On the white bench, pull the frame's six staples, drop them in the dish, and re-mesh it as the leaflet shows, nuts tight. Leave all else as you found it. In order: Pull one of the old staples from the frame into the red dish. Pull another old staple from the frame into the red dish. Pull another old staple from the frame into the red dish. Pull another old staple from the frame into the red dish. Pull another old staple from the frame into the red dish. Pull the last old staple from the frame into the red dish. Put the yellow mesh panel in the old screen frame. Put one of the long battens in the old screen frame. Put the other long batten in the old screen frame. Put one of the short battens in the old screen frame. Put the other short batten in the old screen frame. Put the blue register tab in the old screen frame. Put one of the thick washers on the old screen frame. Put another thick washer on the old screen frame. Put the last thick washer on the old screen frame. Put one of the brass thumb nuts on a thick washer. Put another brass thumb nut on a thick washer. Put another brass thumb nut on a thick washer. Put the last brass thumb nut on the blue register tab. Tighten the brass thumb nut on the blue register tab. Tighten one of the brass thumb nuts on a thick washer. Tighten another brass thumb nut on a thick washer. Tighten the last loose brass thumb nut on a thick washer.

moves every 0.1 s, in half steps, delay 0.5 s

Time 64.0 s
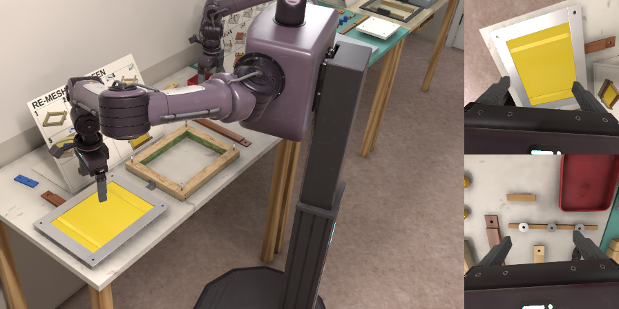C537 R497761696500600501551499586110e563657691 L423743526500600500445500584110e458643468

R510500392500504500500e458502500
R509498394e446502498
R509496394500502500500e438504498
R511498391497504500500
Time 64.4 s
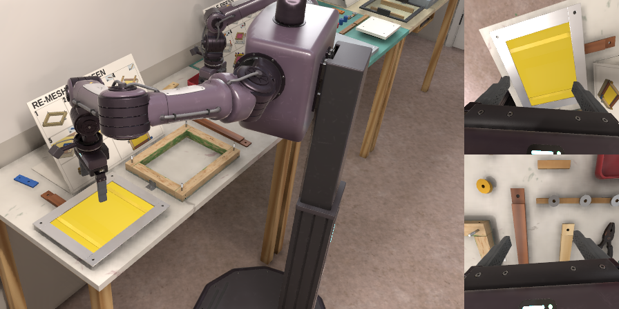C537 R499761672500600500553500585110e562658691 L424743526500600500445500584110e458643468

R513500392
R511500394500502500500
R511498394500504500500
R509498394e395520453
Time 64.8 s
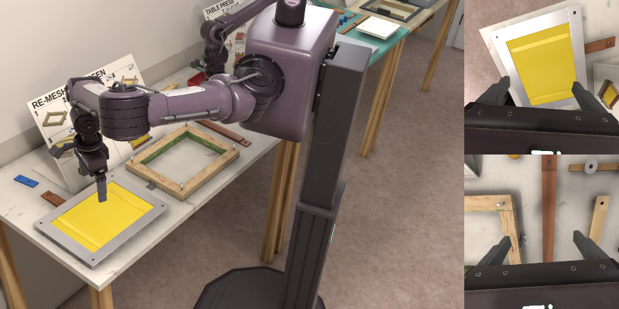C537 R501760648500600501555499584110e552659690 L423743526500600500445500584110e459644468

R509498394500504500500e389520439
R511498394e387512424
R512500405500502500500e400500422
R509500425e421490429
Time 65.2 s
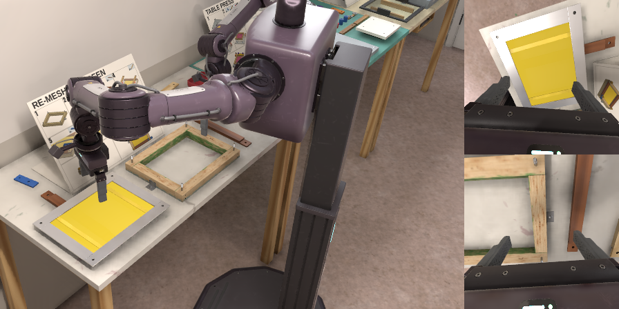C537 R503761624500600500557500582110e532663685 L423743526500600500445500584110e459644468

R505498452497502500500e453482448
R504498482
hold
R503500503500500500500
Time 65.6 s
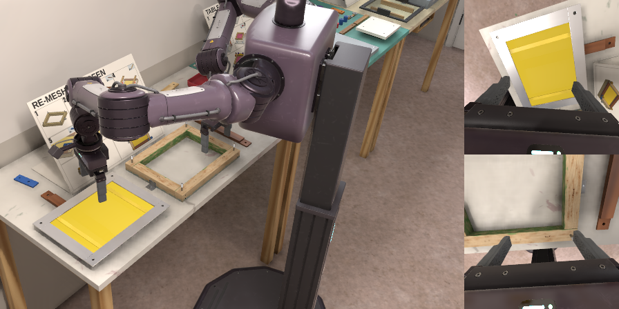C537 R505760601500600501559500581110e508666669 L423743526500600500445500584110e459644468

hold
hold
R501518499499504501500
R501540501497508503500
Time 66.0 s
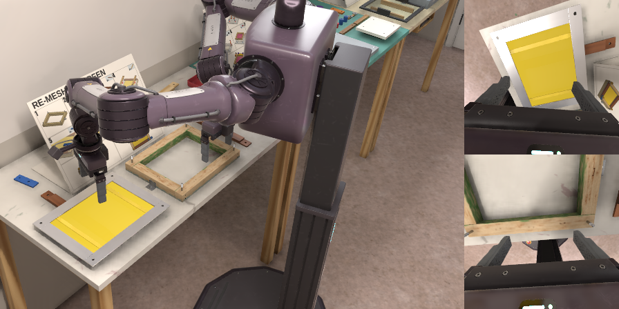C537 R505760595500600500560500580110e502663663 L423743526500600500445500584110e459644468

R501546504499508501500
R500542503499506501500
R501534501499504501500
R501526499499502501500
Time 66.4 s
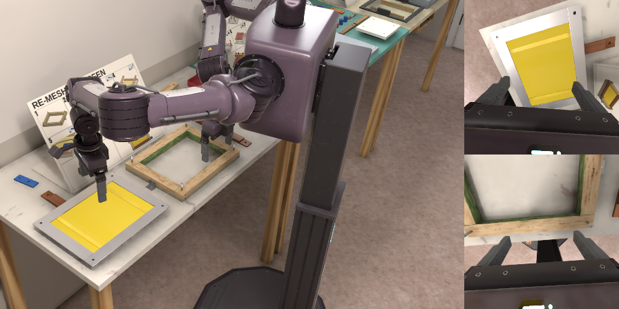C537 R505762594500600500561501580110e502665662 L423743526500600500445500584110e459644468

R497516492497500503500
R490506485496500504500
R486504478492500506500
R478504468489500509500
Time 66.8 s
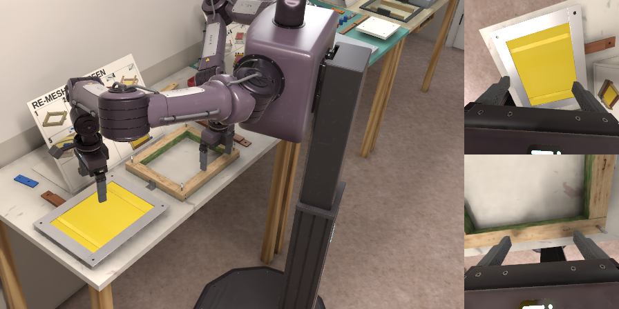C537 R505772595499600499564502577110e503671663 L423743526500600500445500584110e459644468

R473504462487502510500
R470506459486502511500
R471504458486500514500
R473504456487496519500
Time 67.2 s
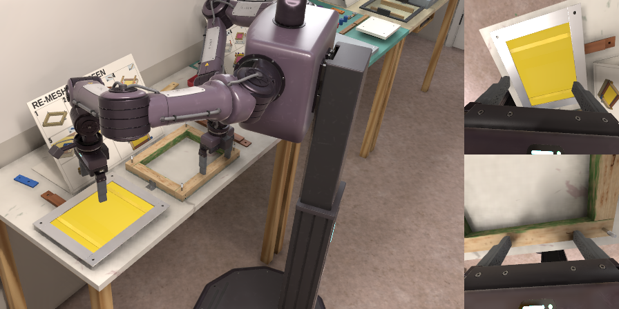C537 R504774594499600498564502577110e503672662 L424743526500600500445500584110e459644468

R474504455490494524500
R474502455493492527500
R475502454493490527500e491506483
R475502454495490528500
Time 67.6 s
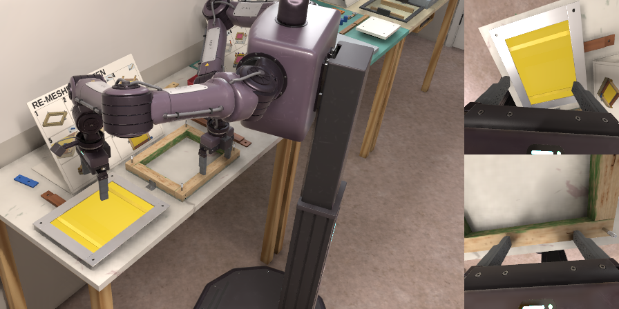C537 R504774594499600499564501577110e502673660 L424743527500600499445500584110e458644468

R477502455495490528500
R478502459493490527500
R483502466490492518500
R490504476489494511500
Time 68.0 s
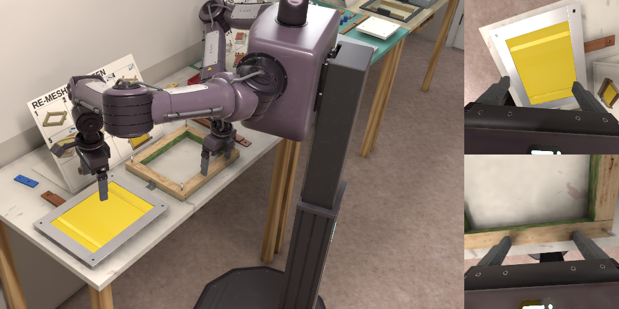C537 R505774594490599506560501580110e498674654 L424743527500600500445500584110e459644468

R498502490492496506500
R507498501493496501500
R507490501493498499500
R507480504493500496460
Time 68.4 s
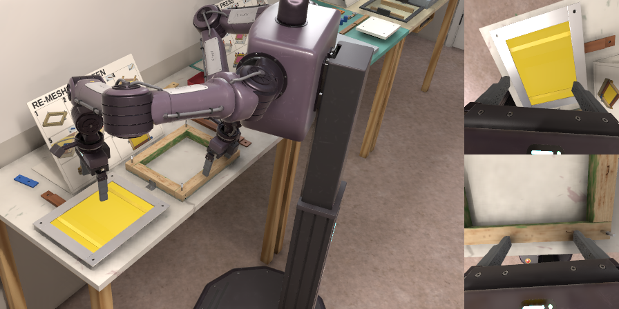C537 R505773594481598512556501583110e495676648 L424743526500600500445500584110e459644468

R513472521490502487460
R522474541487506482460
R523482548487506482500
R522492546490506482500
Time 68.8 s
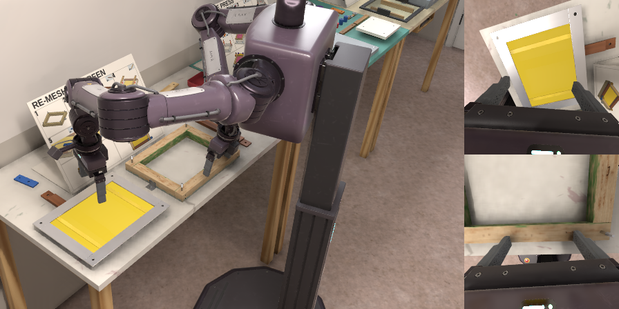C537 R506773594483598510555501583110e496675651 L423743525500600500445500584110e459644468

R513498527494504489500
R510502515503500494460
R503500506503498497460
R503500503501498499460
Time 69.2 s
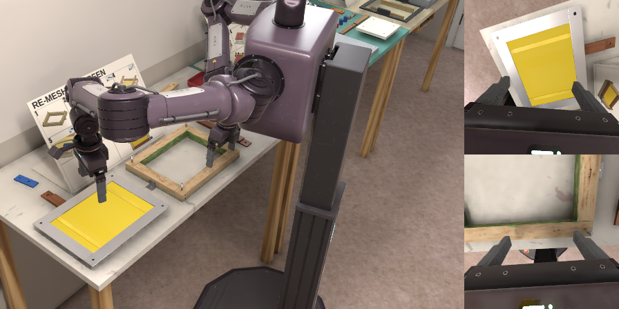C537 R509768601495600502558501581110e506668667 L423743526500600500445500584110e459644468

R501500501501500501460
R503500500
R503500500500500500500
R503502500
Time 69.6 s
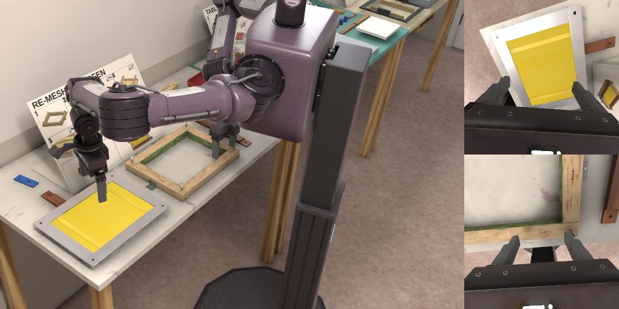C537 R511767605500600500560500580064e511667672 L423743526500600500445500584110e459644468

R503512500
R503524500
R501528501
R503526503e499508496
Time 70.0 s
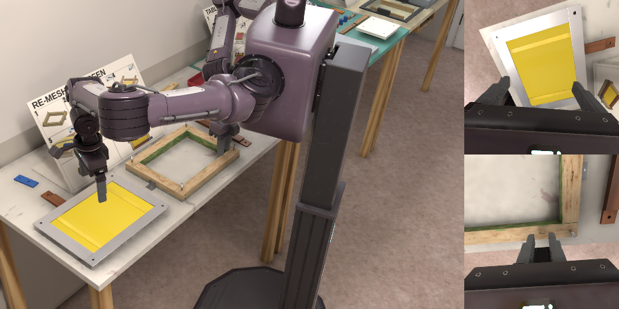C537 R511767605500600500560500580024e511667672 L423743526500600500445500584110e459644468

R501514501e499502499
hold
R503500500
R503500500500500500476
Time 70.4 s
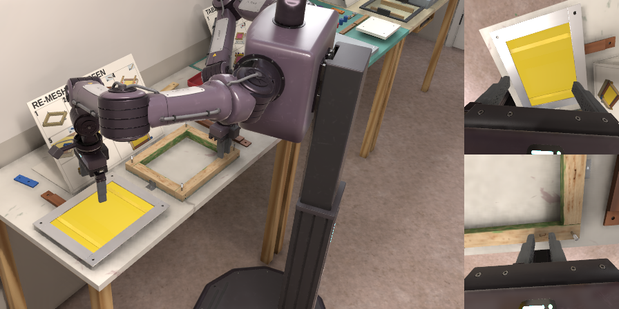C537 R511772605500600500560500580024e511670671 L423743526500600500445500584110e459644468

hold
hold
hold
hold
hold
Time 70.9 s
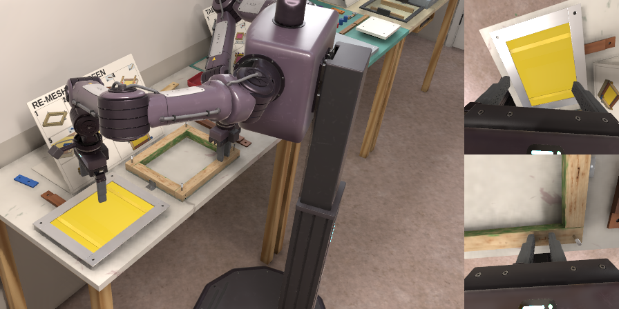C537 R511774605500600500560500580024e511670671 L423743526500600500445500584110e459644468

hold
hold
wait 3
R501496499
R501492499
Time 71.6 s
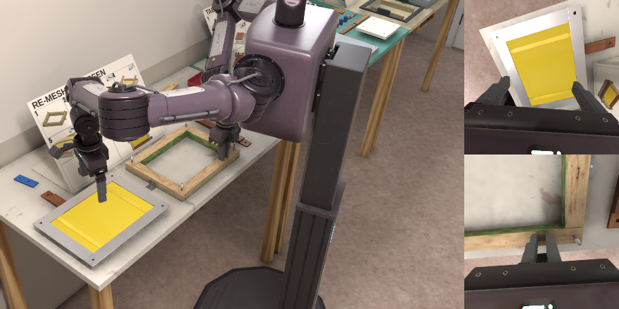C537 R511774605500600500560499580011e511670671 L423743526500600500445500584110e459644468

R501488499
R503484500
R503476503
R501468504
R502462516
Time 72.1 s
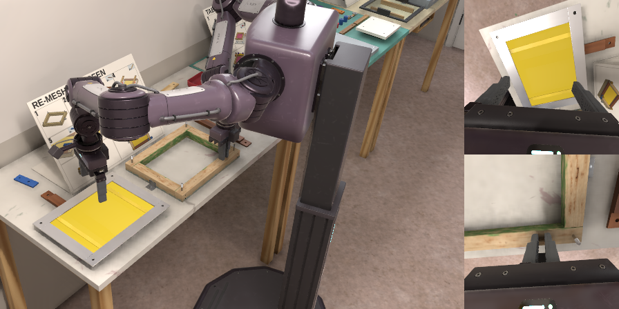C537 R511773605500600500560500580010e511670671 L423743526500600500445500584110e459644468

R498460537
R494476567
R491492592
R490500605e618486559
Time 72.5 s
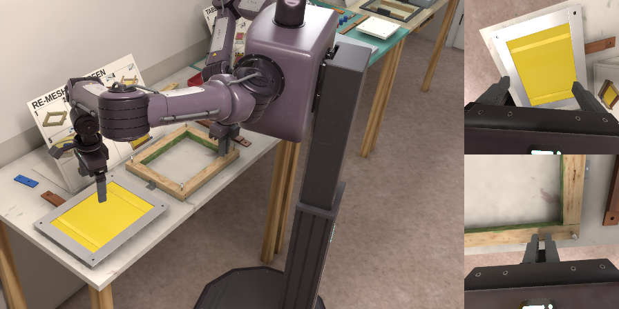C537 R511768605500600500560500580010e511667672 L423743526500600500445500584110e459644468

R489500606e618492548
R490500605e602488530
R486500603
R486500603
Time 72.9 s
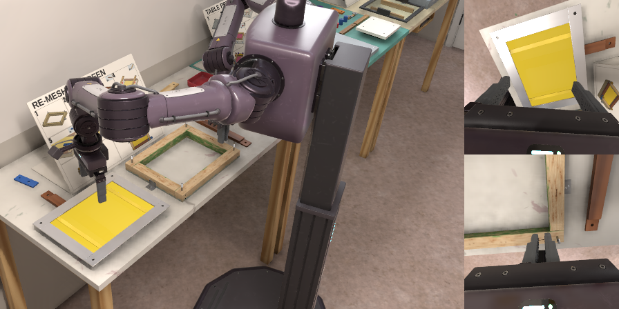C537 R509762618500600500560500580010e526659682 L423743526500600500445500584110e459644468

R486500603
R488498603
R488498603
R488498603
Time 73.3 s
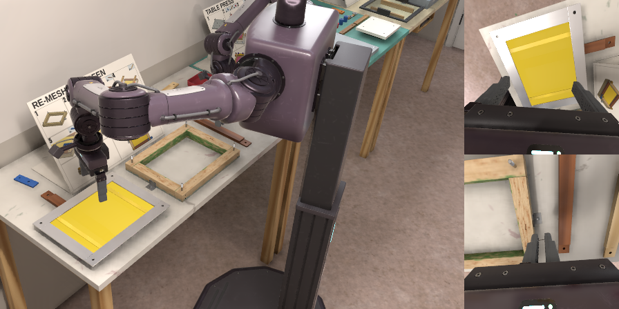C537 R506763642500600500560500580010e550657690 L424743526500600500445500584110e459644468

R488500603
R487500602
R487498602
R487498602
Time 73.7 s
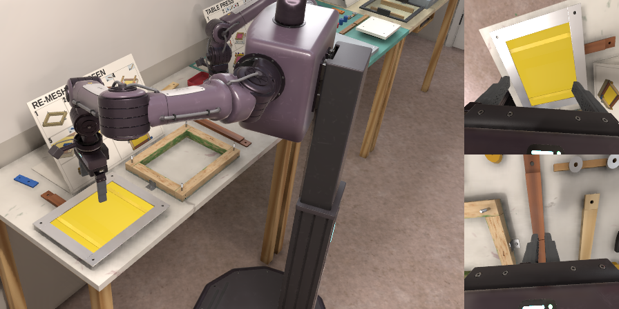C537 R503763665500600500560500580010e562656691 L423743526500600500445500584110e459644468

R487498602
R487498602
R487500602
R487500602
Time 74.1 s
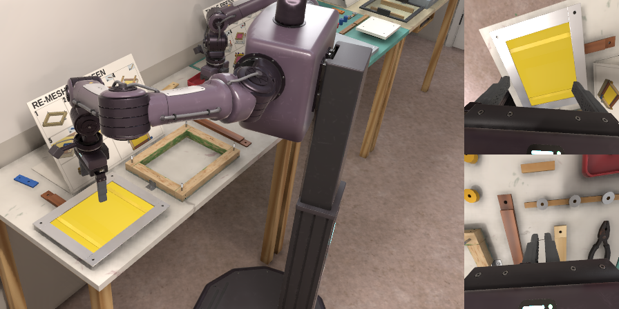C537 R500763689500600500560500580010e564656691 L423743526500600500445500584110e459644468

R488504598
R490518582
R494532561
R498542534
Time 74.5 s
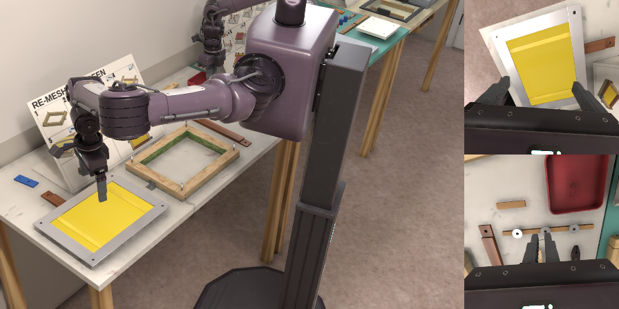C537 R497763712500600499560500580010e558657691 L423743526500600500445500584110e459644468

R502544510
R504526499
R503506497
hold
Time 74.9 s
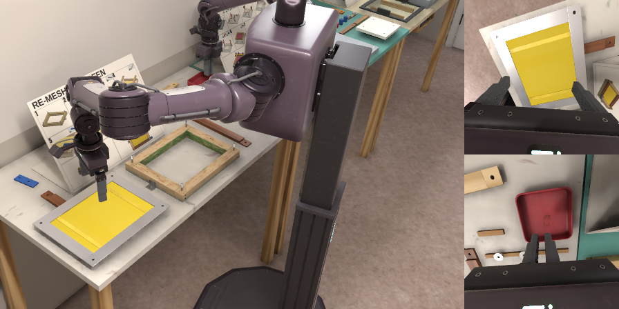C537 R494767731500600499560501580010e545661689 L423743526500600500445500584110e459644468

R501498496
R501498496500500500512
hold
hold
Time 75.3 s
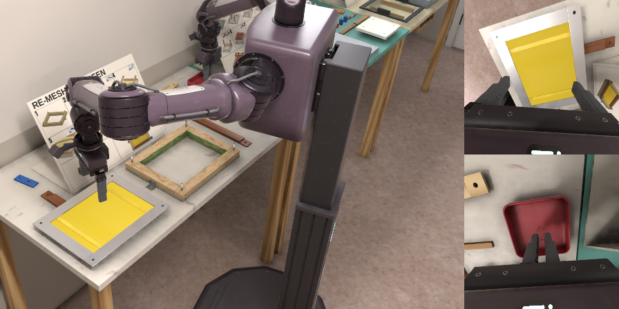C537 R494774733500600500560500580010e541665688 L423743526500600500445500584110e459644468

hold
R503492497
R501466493
R497440483500498500540
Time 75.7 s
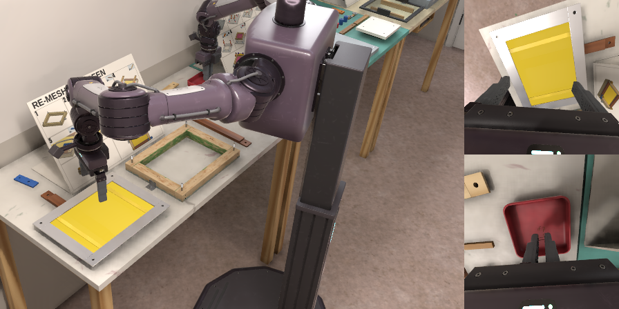C537 R494774732500600500560500580014e541665688 L423743526500600500445500584110e459644468

R490438453500488500540
R482454421500478500540e526466508
R475476403500472500540
R475492394500470500540
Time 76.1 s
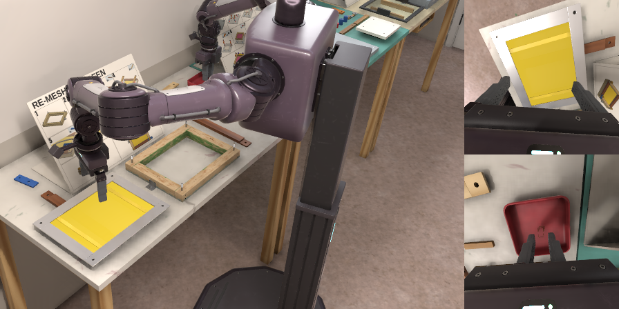C537 R494771732500600500560500580022e543663688 L423743526500600500445500584110e459644468

R472498391500470500531
R472498394500472500500
R473498393500472500500
R475498391499470499500e465496496
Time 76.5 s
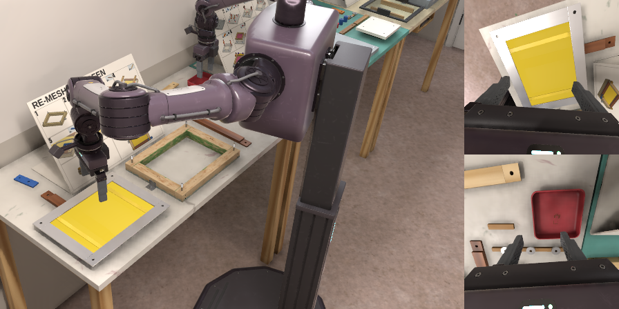C537 R490761717500600500547500588079e550656690 L424743526500600500445500584110e459644468

R473498393497470500500e455494489
R472498394499470501500
R472498394500470500500
R473498393500472500500
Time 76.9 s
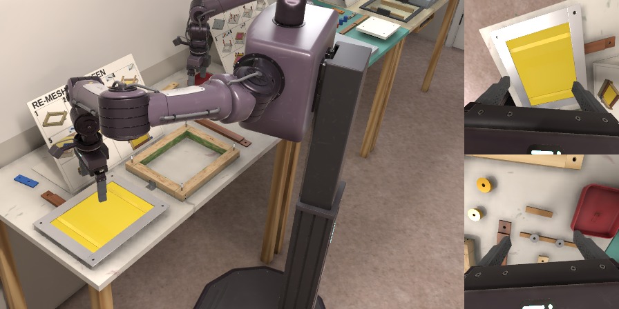C537 R483761694500600501526499597110e549655690 L423743526500600500445500584110e459644468

R473498393500472500500
R475498394500470500500e430500471
R473498396499470501500e427496465
R473498396499472501500e427502460
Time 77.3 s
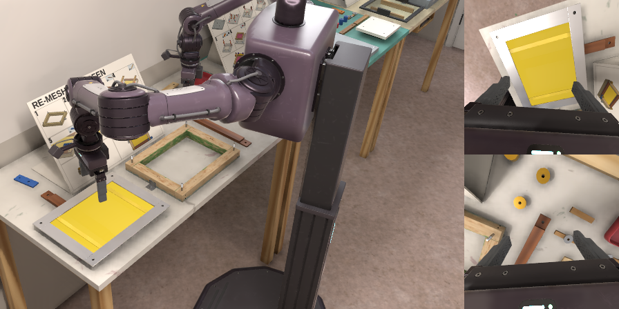C537 R477761670500600500503500600110e539655688 L423743526500600500445500584110e459644468

R475498394499472499500
R473498396499470499500
R473498396500470500500
R475498394500470500500
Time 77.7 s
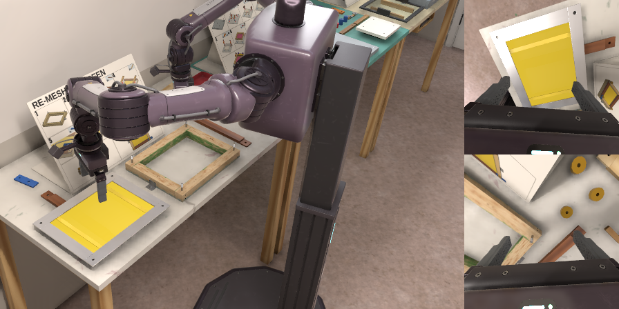C537 R470761646500600500480500598110e524655682 L423743526500600500445500584110e459644468

R473498396499470501500
R473498396499472501500
R473498396500472500500
R475498400500472500500e451504413
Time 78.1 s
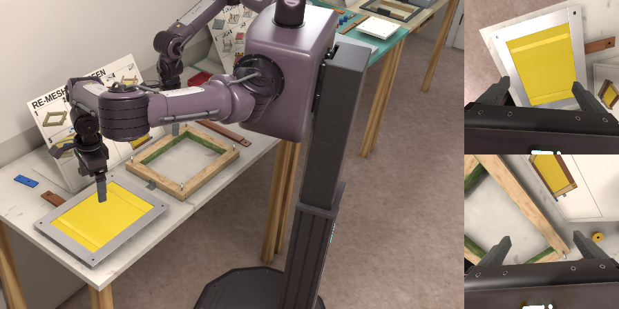C537 R464761623500600500458500591110e508656670 L423743526500600500445500584110e459644468

R479498418499476501500e464496425
R485498441499482501500e475498442
R494498469e488502469
Re496506490
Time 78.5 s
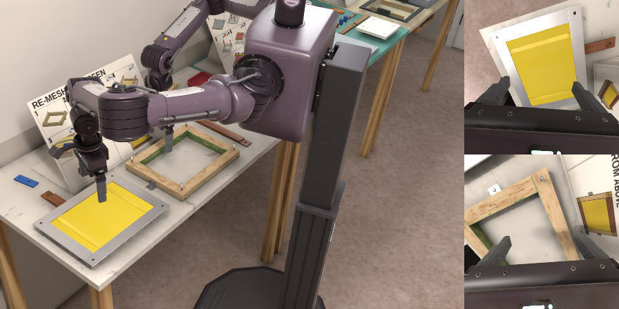C537 R457761599501600500439500579110e495658653 L423743526500600500445500584110e459644468

hold
hold
hold
hold
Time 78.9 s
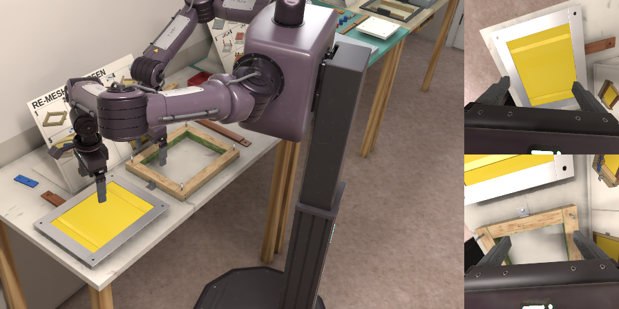C537 R453761585501600500429501570110e489658641 L423743525500600500445500584110e458644468

hold
R503500503
hold
hold
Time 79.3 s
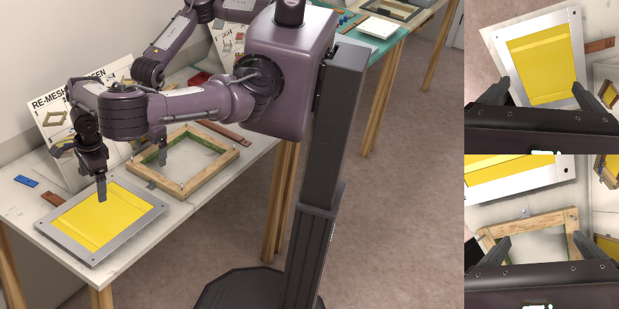C537 R453761585500600500429501570110e489658641 L423743526500600500445500584110e459644468

hold
R503518503501496501500
R503538503503492503500
R501544501503490503500
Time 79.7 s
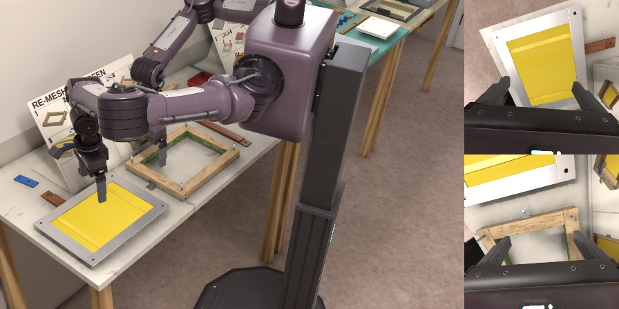C537 R453761585500600500429501570110e489658641 L423743526500600500445500584110e459644468

R500542500501492504500
R500534503
R503526503
R496514510503500503500
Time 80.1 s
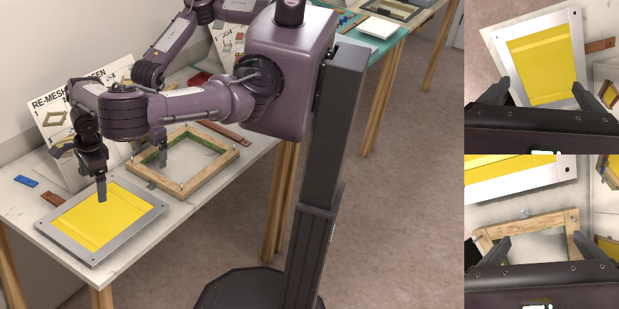C537 R453765586500600501427499568110e489660640 L423743526500600500445500584110e459644468

R487506513504500504500
R480504520507500507500
R473506527509502508500
R468508533509502511500
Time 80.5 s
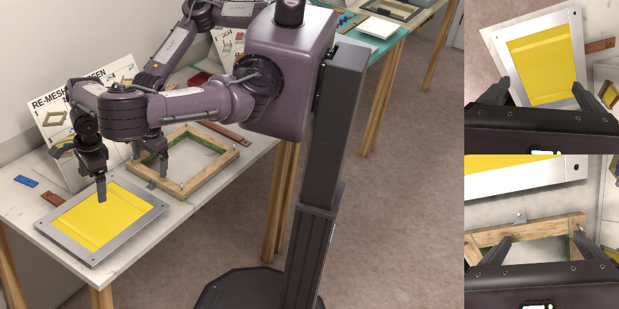C537 R453773586498600502425497566110e488665638 L423743526500600500445500584110e459644468

R465508536510504513500
R466508537507508515500
R468508539504512518500
R469506540502514521500
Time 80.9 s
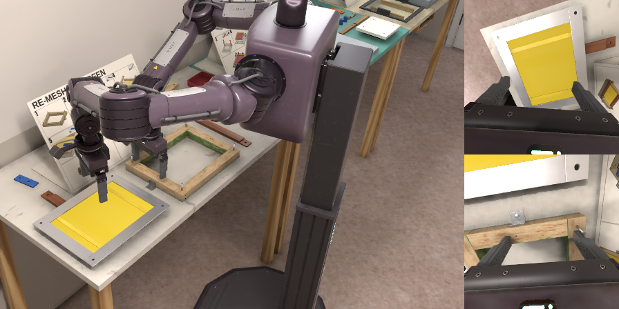C537 R452773586498600503423496564110e488665637 L424743525500600500445500584110e459644468

R469506540499516524500
R469506540497518525500
R471506541498518528500
R471506539498518528500
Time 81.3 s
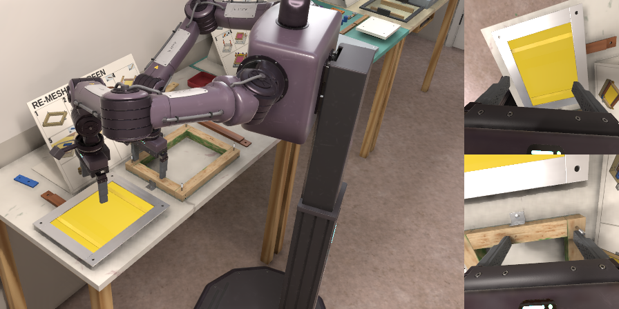C537 R452773586496600500423497564110e489665639 L424743525500600500445500584110e458644469

R474506536497516525500
R479506530500514517500
R488508521504512510500
R499504510504510504500
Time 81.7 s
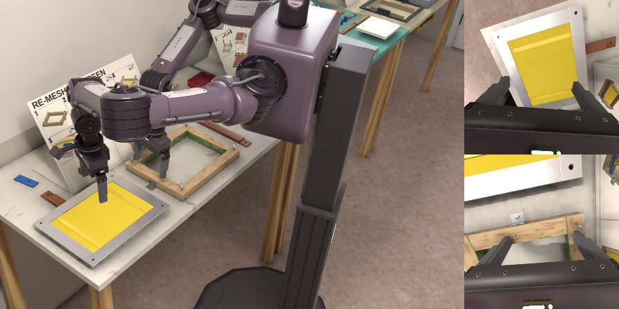C537 R453773587487599491427496568110e493665648 L424743525500600500445500584110e458644469

R508502500503508500500
R510492496506504497500
R510482496508500494460
R515472481513494490460
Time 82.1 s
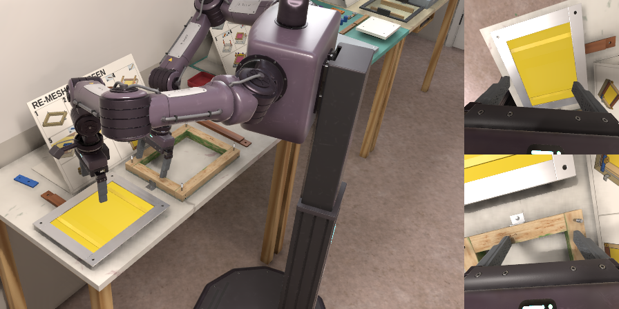C537 R453773587481597485431497572110e496666654 L424743526500600500445500584110e458644469

R524472467517486483460
R529480456518484481500
R528490457515488484500
R520498474507494490460
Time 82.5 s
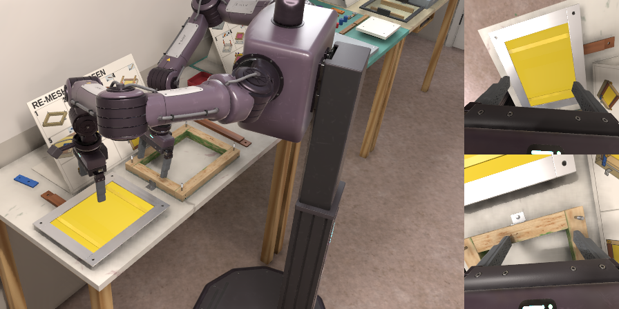C537 R454772587485598488432499573110e494665652 L423743526500600500445500584110e458644468

R508500494501498496460
R504498504500500500460
R503498503500500500468
hold
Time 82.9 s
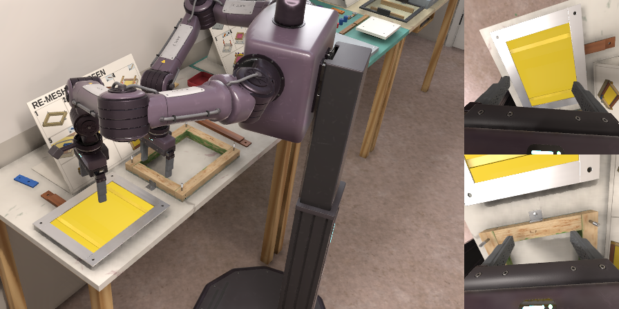C537 R460768578498600499425499566085e488663637 L423743525500600500445500584110e459644468

hold
hold
R501502501
R503512503
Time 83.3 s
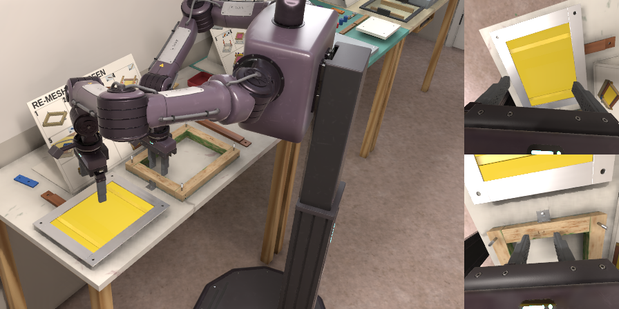C537 R461768577500600500424500565027e488663636 L423743526500600500445500584110e459644468

R503524503
R503528500
R503524500
R501512501
